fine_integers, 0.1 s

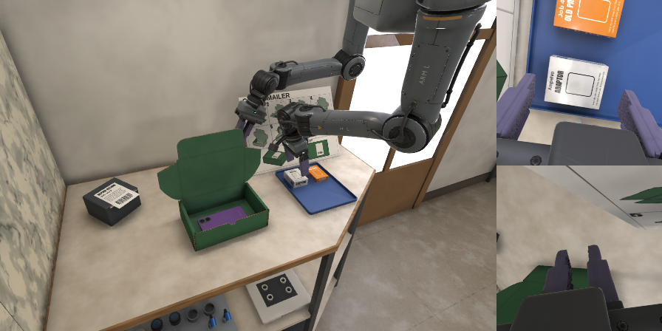R 401 -112 961, 38 23 -90, -81 -38 -44, 20. L 185 -79 879, -23 -12 -97, -47 88 0, 91. Base. Camera 308 796 1449, 5 -83 -56, -100 -8 3
40052,-11242,96085,-23046,14473,-2866,2049,18502,-7876,87896,6951,-28030,880,9059,0,0,0

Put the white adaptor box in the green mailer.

40057,-11275,96091,-23046,14475,-2866,2049,18496,-8074,86796,6944,-28032,919,9059,-3,2,0
